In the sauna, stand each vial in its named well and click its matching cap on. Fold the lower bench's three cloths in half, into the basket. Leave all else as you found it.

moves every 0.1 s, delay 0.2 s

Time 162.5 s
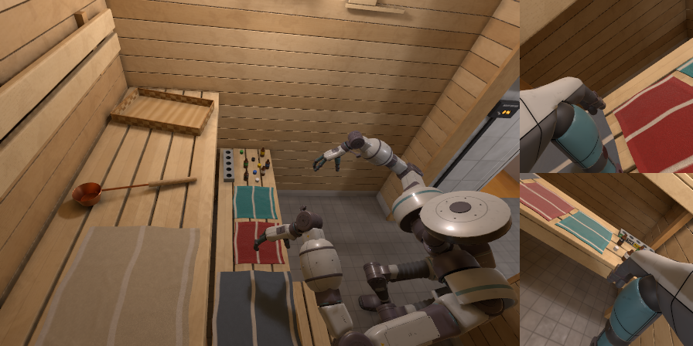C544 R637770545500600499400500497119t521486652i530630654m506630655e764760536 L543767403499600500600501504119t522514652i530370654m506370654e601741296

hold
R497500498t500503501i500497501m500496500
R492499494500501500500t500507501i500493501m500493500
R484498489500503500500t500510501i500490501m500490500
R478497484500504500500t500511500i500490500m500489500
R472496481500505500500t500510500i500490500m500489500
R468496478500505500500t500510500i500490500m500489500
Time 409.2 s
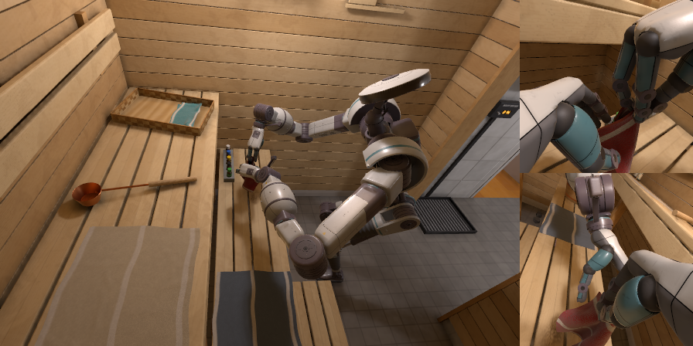C544 R518734516499600497463497407000t521549654i530560654m506563656e601744599 L515751505514575564598500479047t521475653i530408655m506407654e563699354

Lt500496500i500506500m500505500
Lt500496500i500506500m500505500
Lt500496500i500506500m500505500
Lt500496500i500506500m500505500
Lt500496500i500506500m500505500
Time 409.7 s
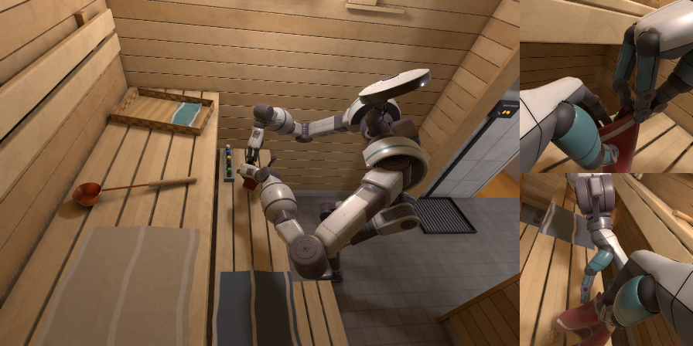C544 R518734516499600497463497407000t521549654i530560654m506563656e601744599 L515751505514575564598500479031t522468653i530418655m506416654e563699354

Lt500495500i500506500m500505500
Lt500495500i500506500m500505500
Lt500495500i500506500m500505500
Lt500495500i500506500m500505500
Lt499495500i500507500m500505500
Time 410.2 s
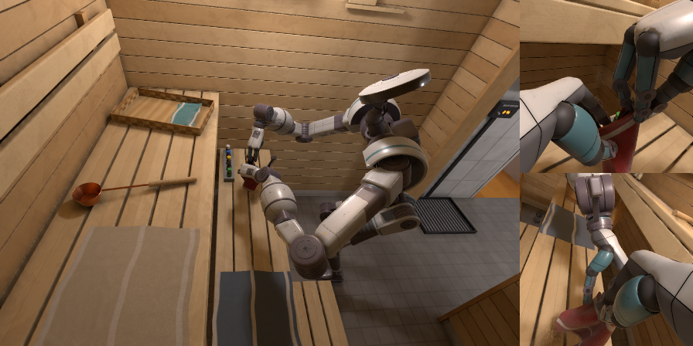C544 R518734516499600497463497407000t521549654i530560654m506563656e601744599 L515751505514575564598500479015t522461654i530427655m506424654e563699354

Lt499495500i500507500m500505500
Lt500495500i500507499m500505500
Lt500494500i500506499m500505500
Lt500493499m500505500
Lt500497499i499504499m500505500
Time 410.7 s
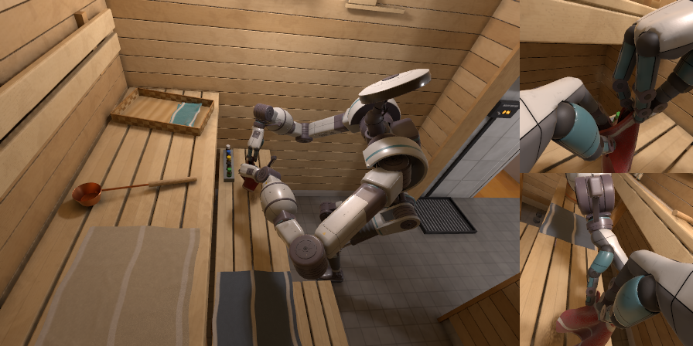C544 R518734516499600497463497407000t521549654i530560654m506563656e601744599 L515751505514575564598500479002t521455654i530435656m506431655e563699354

Lm500505500
Lt500493498i499506498m500500499
Lt501489497i500508497m500500499
Lt501486496i500510496m500501498
Lt501485496i499511496
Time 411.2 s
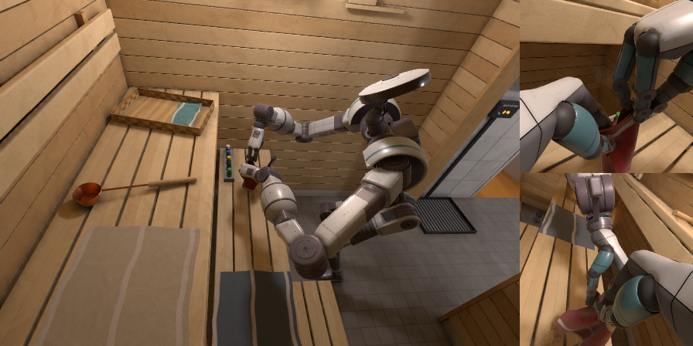C544 R518734516499600497463497407000t521549654i530560654m506563656e601744599 L515751505514575564598500479000t521455654i530435656m506436654e563699354

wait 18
Rt502509497i499498499m500498498
Rt501494499i500512502m500512500
Rt501479500i500523502m500527500
Rt501474500i501534502m500530500
Rt500478499i500525499m500521499
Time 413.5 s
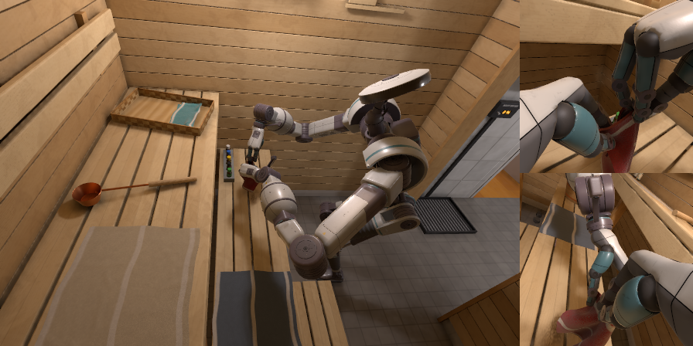C544 R518734516499600497463497407000t521546654i530563655m506569655e601744599 L515751505514575564598500479000t521453654i530434656m506436654e563699354

Ri500516498
hold
Rt500498500
hold
hold
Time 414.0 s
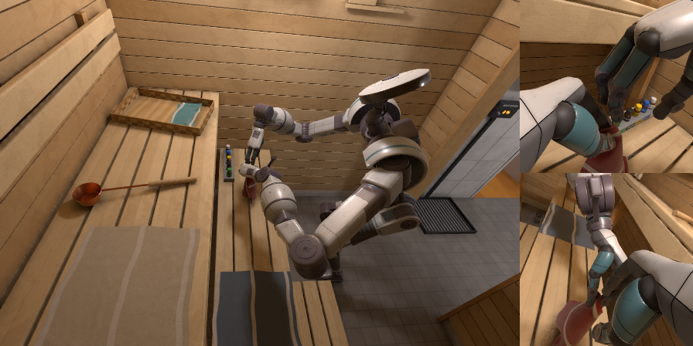C544 R518734516499600497463497407054t521521653i530596655m506596655e601744599 L515751505514575564598500479000t521453654i530434656m506436654e563699354

hold
hold
hold
hold
R500498501 L500500499
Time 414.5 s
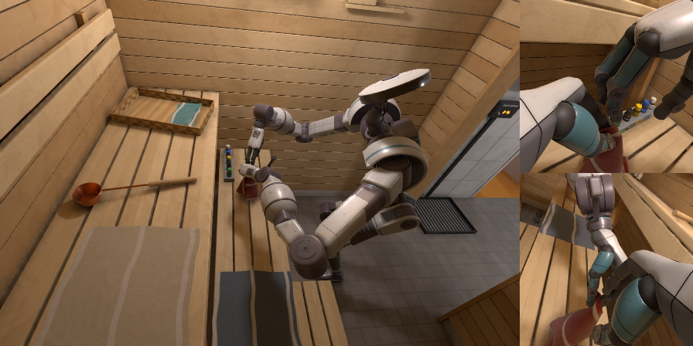C544 R518734516499600497463497407055t521520653i530596655m506596655e601744599 L515751505514575564598500479000t521453654i530434656m506436654e563699354

R500495503 L500500497
R499489505 L500498494499499500500
R499483507 L500496492498499500500
R499482510499502499500 L500493490496499501500
R499487513498505497500 L500491489495499501500
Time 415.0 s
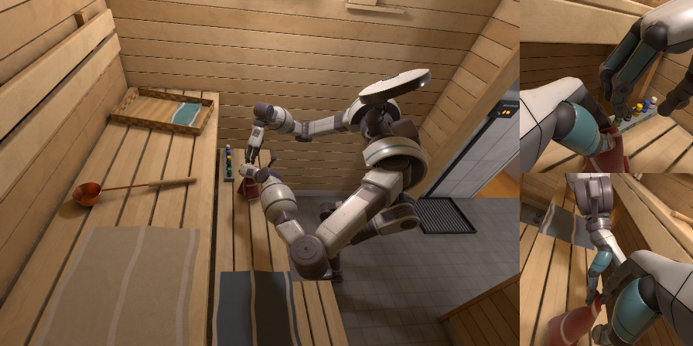C544 R518731518498600497463497407055t521520653i530596655m506596655e599742600 L515751504513576564598500479000t521453654i530434656m506436654e564697352

R498493514498508495500 L500490488494498501500
R497497515498509495500e504502503 L500490488494498501500
R497499515498510495500 L500490488494499501500
R497499514497510495500 L500490489494499501500
R497498515497510495500 L500490489494498501500e498485497
